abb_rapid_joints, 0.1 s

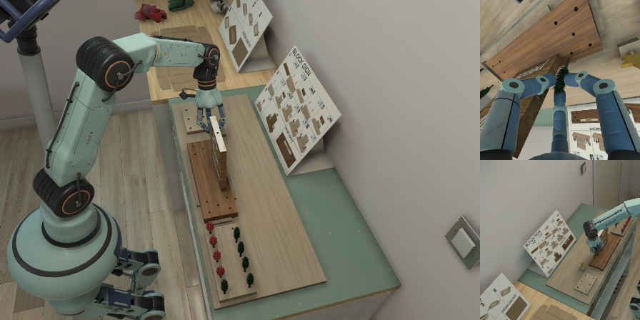R joints -33 19 91 -20 72 11, 418 201 156, 0 -28 -96, 87 48 -14, 15, tips 0 -15 145, 13 8 145, -14 8 145. Torso joints 227. Base. Camera 257 -720 1033, 18 64 -74, 97 -25 2
MoveAbsJ [-33.2,18.8,90.8,-19.8,72.4,11.2], vmax, fine, tool0;
g_MoveTo 15.1;
Set_thumb [0.0,-15.1,145.1];
Set_index [13.1,7.7,145.5];
Set_middle [-14.4,7.9,145.2];
Set_torso [226.6];
Set_base [0.0,0.0,0.0];

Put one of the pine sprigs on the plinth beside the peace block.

MoveAbsJ [-33.0,18.9,90.8,-20.1,72.0,11.1], vmax, fine, tool0;
g_MoveTo 0.2;
Set_thumb [0.0,5.8,133.2];
Set_index [-14.1,-8.0,124.7];
Set_middle [12.6,-7.7,125.4];
Set_base [0.0,0.1,0.0];
